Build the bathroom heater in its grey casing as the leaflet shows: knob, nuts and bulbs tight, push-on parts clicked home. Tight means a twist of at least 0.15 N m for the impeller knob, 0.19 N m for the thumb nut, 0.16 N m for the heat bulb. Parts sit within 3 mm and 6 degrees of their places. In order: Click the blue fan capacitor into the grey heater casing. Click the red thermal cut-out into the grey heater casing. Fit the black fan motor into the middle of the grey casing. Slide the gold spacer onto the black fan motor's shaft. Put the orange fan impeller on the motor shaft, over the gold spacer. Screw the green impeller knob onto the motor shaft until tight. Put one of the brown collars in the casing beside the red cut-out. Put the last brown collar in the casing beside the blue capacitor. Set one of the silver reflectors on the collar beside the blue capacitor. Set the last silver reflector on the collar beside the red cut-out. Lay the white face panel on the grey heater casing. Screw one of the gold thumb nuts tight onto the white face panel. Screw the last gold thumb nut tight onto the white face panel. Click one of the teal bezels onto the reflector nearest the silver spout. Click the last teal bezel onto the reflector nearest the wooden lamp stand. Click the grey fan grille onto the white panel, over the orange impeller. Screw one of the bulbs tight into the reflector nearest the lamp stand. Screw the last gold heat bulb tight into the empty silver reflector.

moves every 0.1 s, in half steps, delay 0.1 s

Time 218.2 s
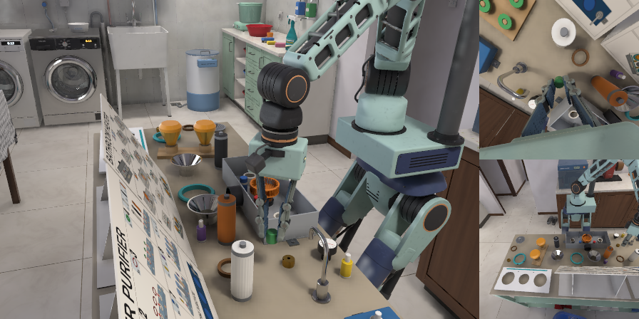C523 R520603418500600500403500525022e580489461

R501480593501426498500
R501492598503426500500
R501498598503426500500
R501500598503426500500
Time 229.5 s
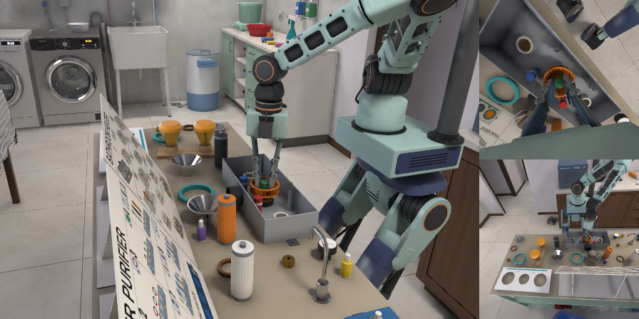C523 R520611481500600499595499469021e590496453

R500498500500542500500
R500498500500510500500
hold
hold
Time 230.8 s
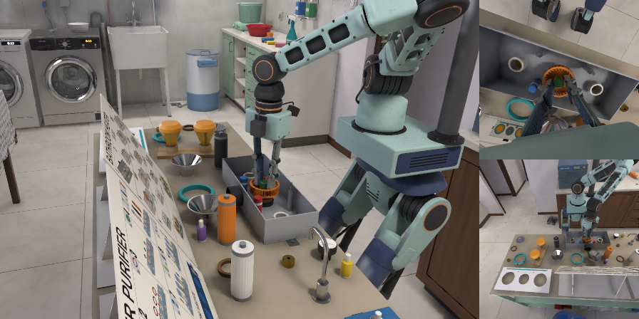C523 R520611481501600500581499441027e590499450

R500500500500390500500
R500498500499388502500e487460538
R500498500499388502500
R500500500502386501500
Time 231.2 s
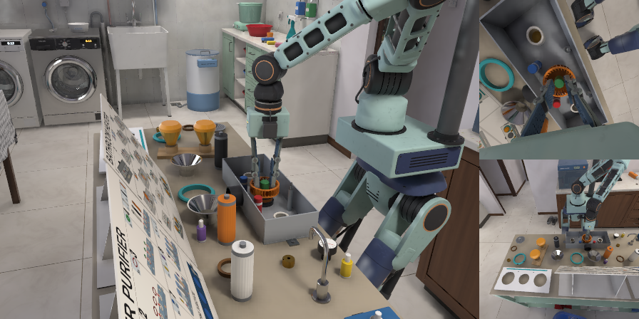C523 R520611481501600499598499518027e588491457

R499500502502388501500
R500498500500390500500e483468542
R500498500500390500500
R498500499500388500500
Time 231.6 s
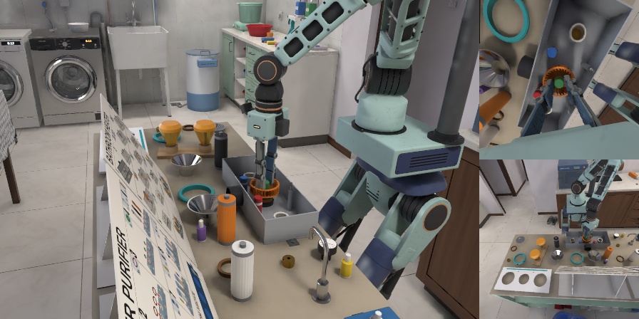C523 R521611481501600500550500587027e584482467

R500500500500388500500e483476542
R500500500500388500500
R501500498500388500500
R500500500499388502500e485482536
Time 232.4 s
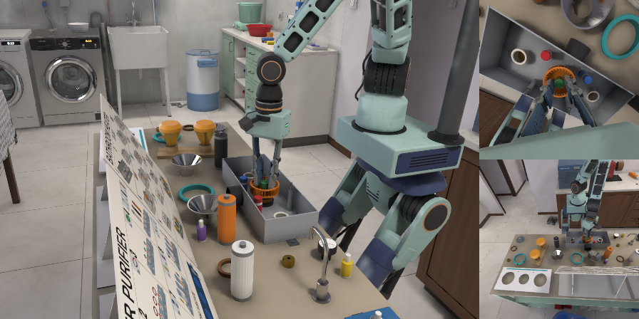C523 R520611481500600500407501536027e576473485

R500500500500388500500e487494528
R500500500500390500500
R501500498500388500500
R500500500500414500500
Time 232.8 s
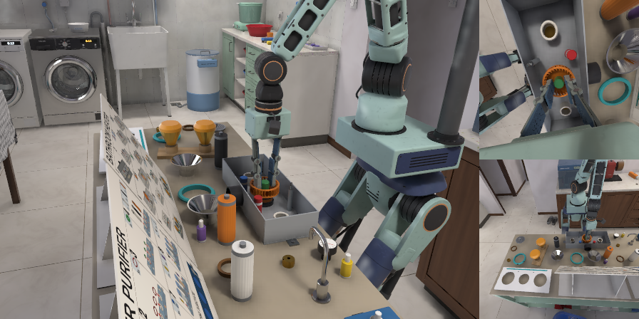C523 R521611481501600500412501453027e573472492

R500500500500458500500
R500500500499490502484
hold
R500500500500502500500
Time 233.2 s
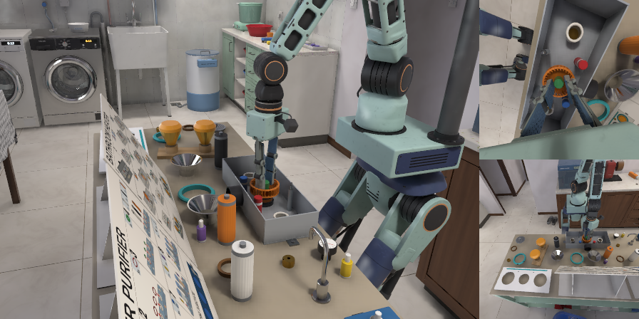C523 R521611481501600499437500422024e572471495

hold
hold
hold
R500498500500526500500
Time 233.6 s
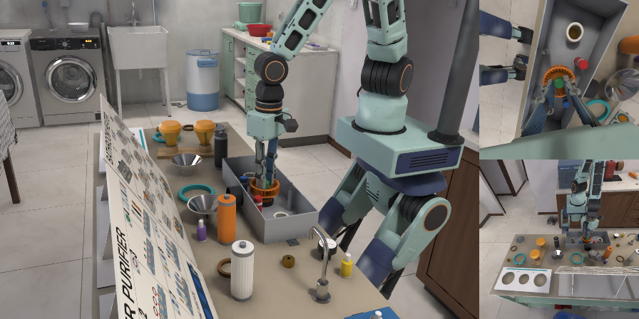C523 R521611481501600500437500423021e572471495

R500498500500572500500e511504478
R500498500500602500500
R500498500500610500500
R500498500500612500500e514508468
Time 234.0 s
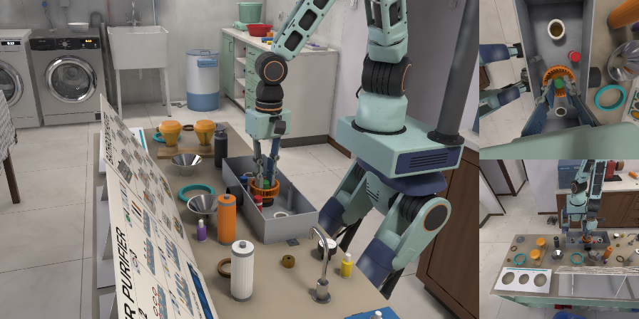C523 R521611481500600500409500460021e574472491

R500498500498612499500
R500498500498612499500
R500498500501612498500e519514462
R500498500501612498500
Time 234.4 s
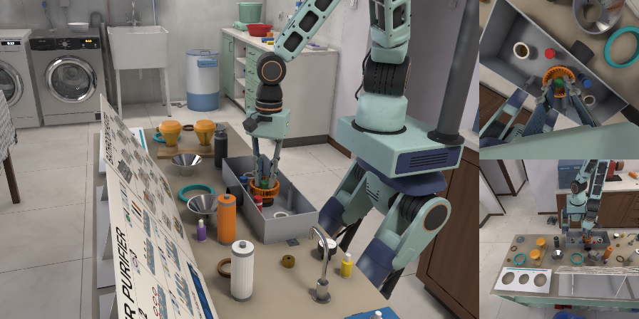C523 R521611481500600499410501543021e576473485

R500498500500612500500e518518459
R500498500498612499500
R500498500500612500500e518522456
R500498500500614500500
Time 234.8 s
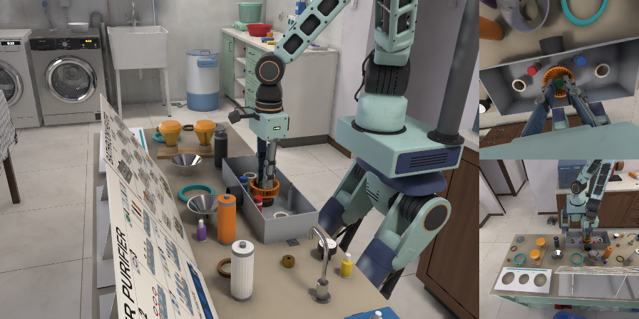C523 R520611481501600499484501599021e581478474

R500498500500612500500e519528454
R500498500500612500500
R501498498500612500500e520536453
R501498498500614500500
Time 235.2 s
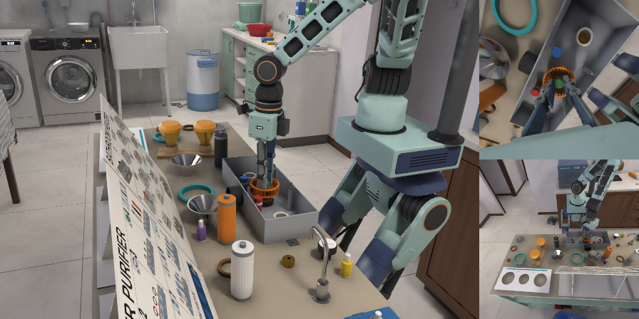C523 R520611481500600500555500583021e584483466

R501498498500612500500
R501498498498612499500e517542458
R501498498498612499500
R501498498501610498500
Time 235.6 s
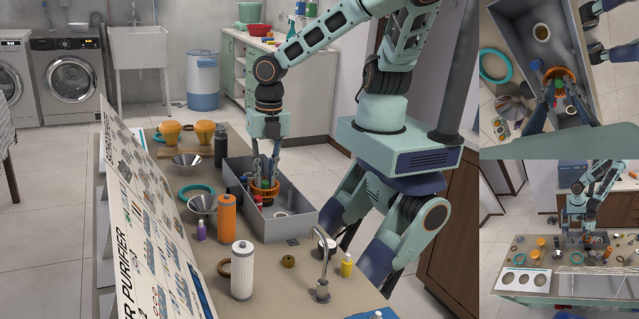C523 R520611481501600499599500511021e588492456

R500498497501612498500e513542462
R500498497500588500500
R498498499500542500500
hold
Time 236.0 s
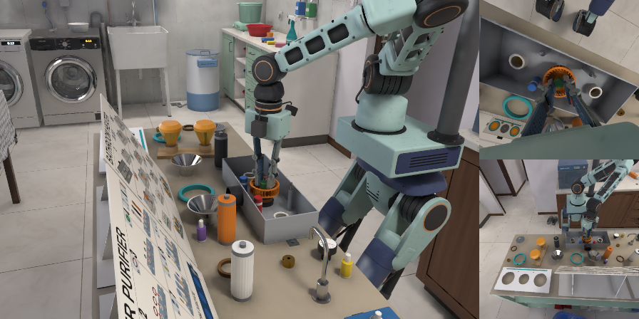C523 R520611481501600500579499439021e591500449

hold
R501498498500498500510
R501498498500498500505
hold
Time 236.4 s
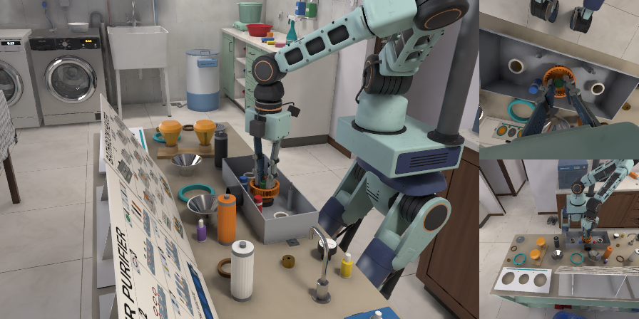C523 R520611481501600500576499435021e591501449

R502500501
R500500503500492500500
R500500503500452500500e496484512
R500500500500410500500
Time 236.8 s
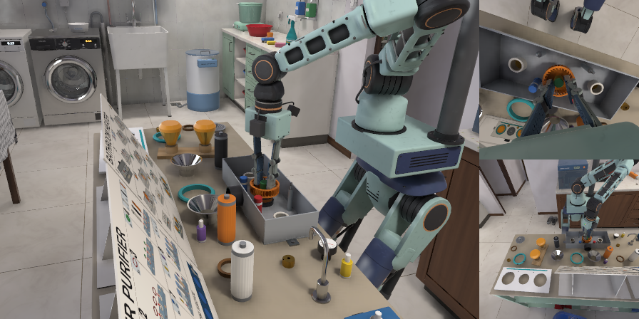C523 R520610481501600500577499437027e591500449

R500500500500390500500
R499500502500388500500e488460536
R499500502500388500500
R500500500499388502500e487462540
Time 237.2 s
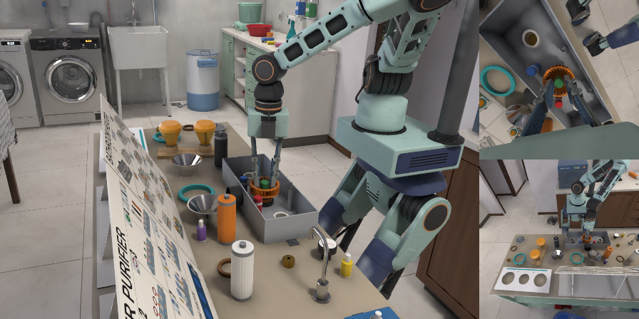C523 R520611481501600500600499508027e588492456

R500500500499388502500
R502500501502388501500
R500498500502388501500
R500498500500388500500e482470541
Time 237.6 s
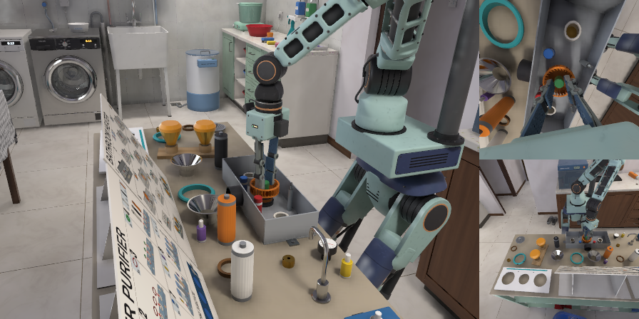C523 R520611481501600500559500581027e585484466

R500500500500386500500
R500500500500388500500
R500500500500388500500e484480541
R500500500500390500500
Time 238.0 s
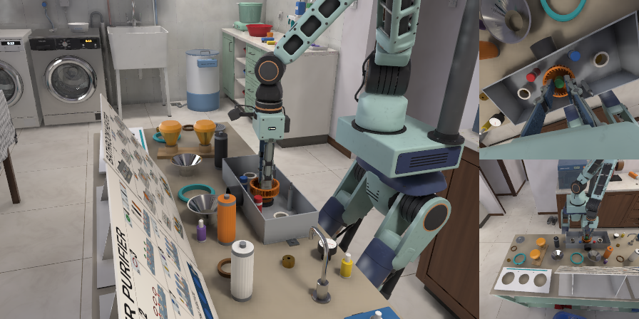C523 R521611481501600500477501597027e580477476

R500500500500388500500
R497498500499388502500
R500500500499390502500e487488530
R503500500502388501500
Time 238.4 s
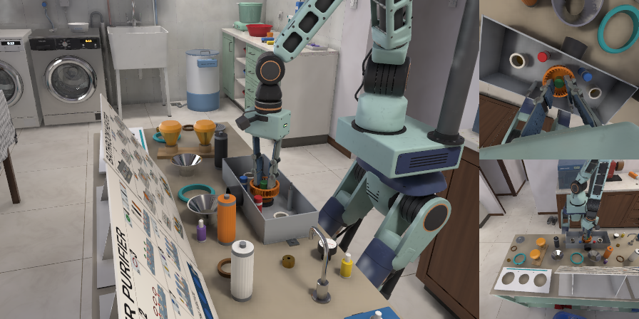C523 R520611481501600499411501546027e576473485

R501500498502388501500
R499500502500390500500
R500500500500388500500
R500500500500396500500e492496521
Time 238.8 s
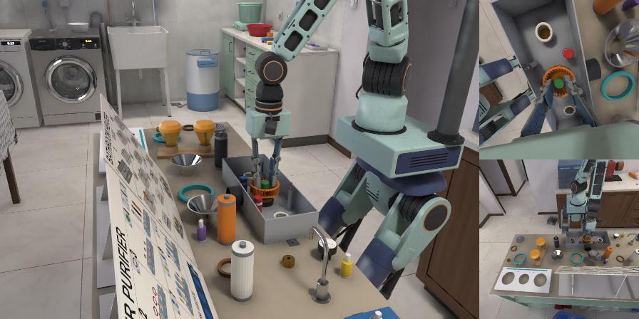C523 R521611481501600500407501463027e573472491

R500500500500436500500
R501500498500480500484
R500500500
hold
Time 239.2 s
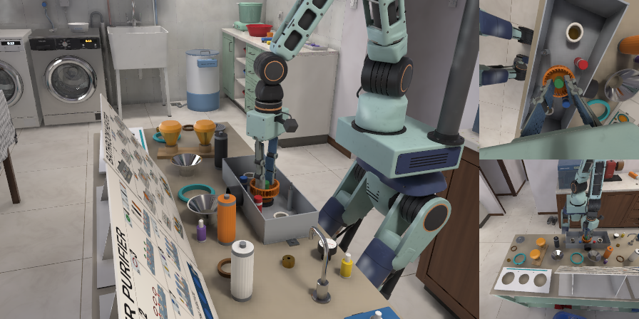C523 R521611481501600500437500422026e572471494

hold
hold
hold
R497500500499508502500
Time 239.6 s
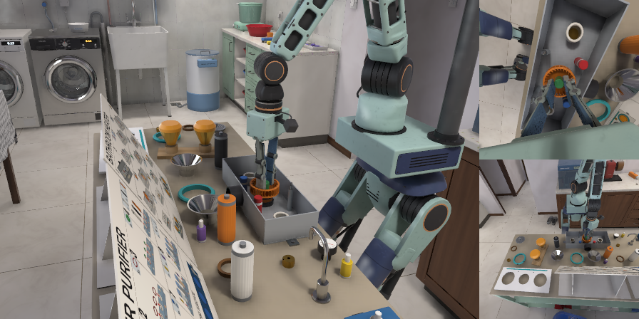C523 R521611481501600500437500423022e572471494

R497500500499546502500
R497500500500590500500
R499500502500610500500e514506471
R499500502500614500500
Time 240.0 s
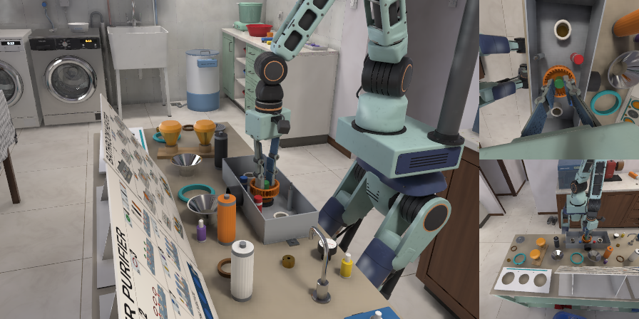C523 R521611481501600500414501449021e573472492

R499500502500614500500
R499500502500616500500
R499498502500614500500e517512460
R500498500501612498500
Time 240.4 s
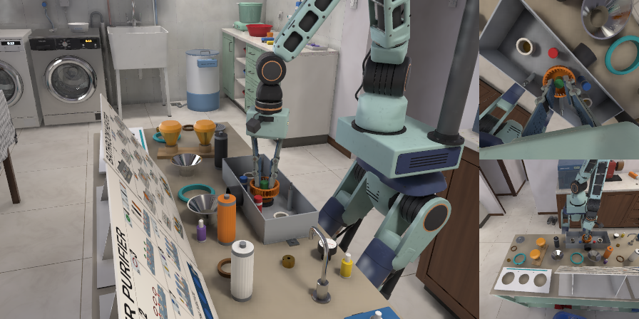C523 R520611481500600499409501542021e577474484

R500498500501612498500
R500498500500612500500e518520459
R500498500500614500500
R500498500500614500500
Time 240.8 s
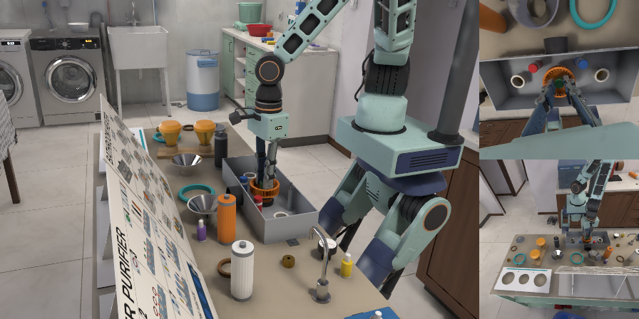C523 R520611481500600500473500596021e581478475

R500498500498614499500e519528454
R500498500498612499500
R501498498500610500500
R501498498500612500500e520536453
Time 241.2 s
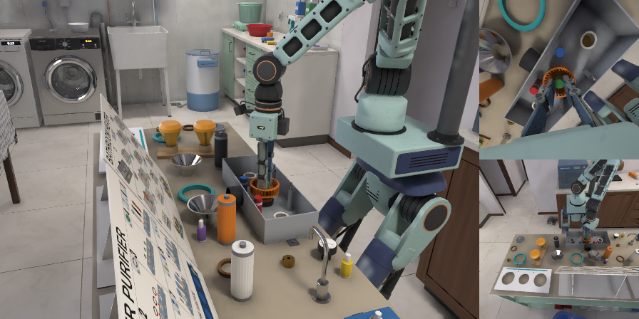C523 R520611481501600499556500583021e585484465

R501498498500612500500
R501498498501614498500
R500498497500612500500e517542458
R500498497500612500500
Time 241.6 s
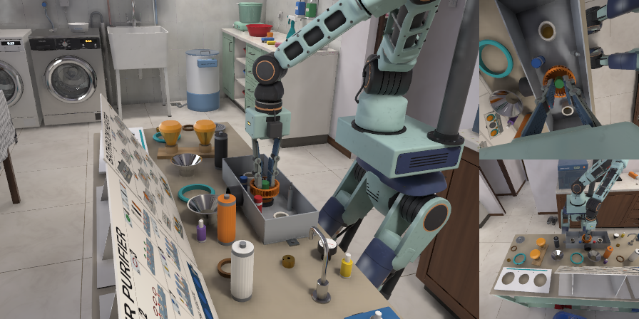C523 R520611481501600500597499522021e588490458

R500498497500612500500
R498498499500604500500e511540468
R500498500500566500500
R500498500500524500500
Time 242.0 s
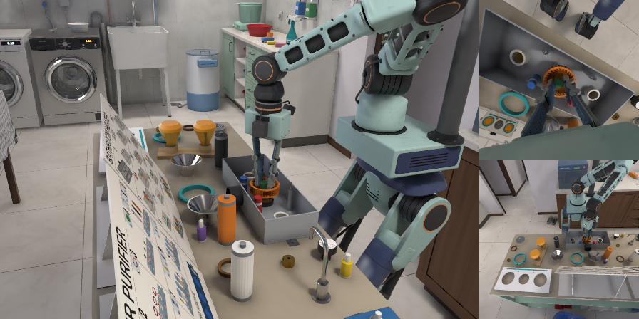C523 R520611481501600500582499443021e590500450

hold
hold
R500498500500500500510
R500498500500500500505
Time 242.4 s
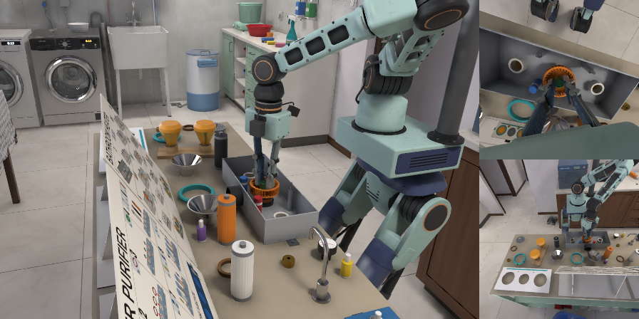C523 R520611481501600499576499435021e591501449

hold
hold
hold
hold
R500484500
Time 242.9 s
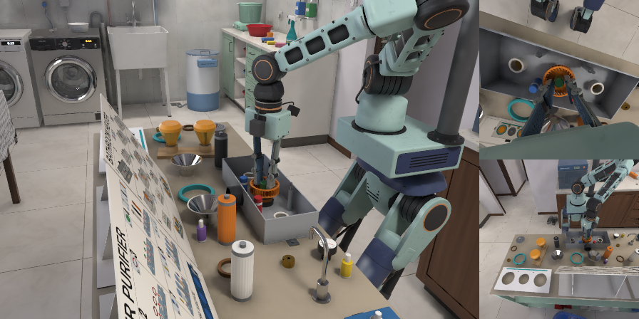C523 R520611481501600499576499435026e591500449

R498464499500498500500
R497436490500490500500
R496418479500478500538e534472518
R487418458500462500500
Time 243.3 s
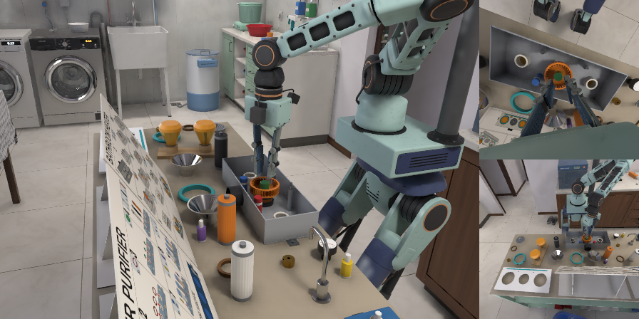C523 R520600479501600499580499439026e594497451

R479428434503444500500
R471452408503434500500
R467474390500430500500
R463492382500428500500
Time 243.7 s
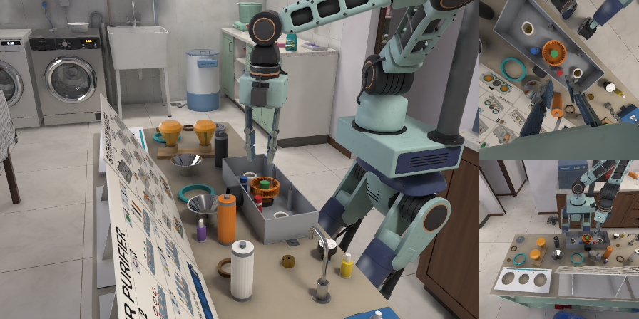C523 R515587463500600501598500478038e599492455

R463498380500426500500e468520486
R463504380499428502500e463526482
R466512385497430500500e458528483
R468524399497436500500e456532482
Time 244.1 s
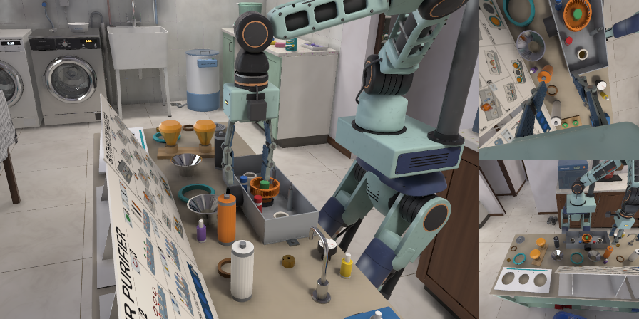C523 R507587437500600501594499533064e592496452

R473536415497444500500e460536483
R478550429497448500500
R482564444497450500500
R486576459497456500500
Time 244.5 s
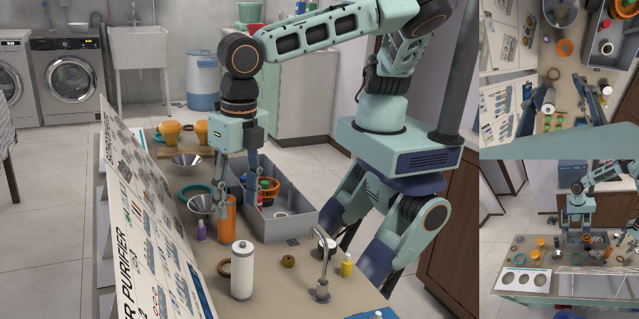C523 R502595419501600501572499569064e583504448

R492580474497468500500
R496574485497482500500
R498564493e495532486
R498546499
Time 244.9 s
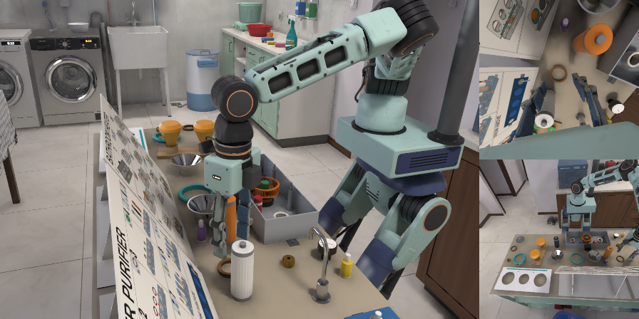C523 R500612414501600501557499582064e577512445

R500528500499500502500
R500512500
hold
R500500500
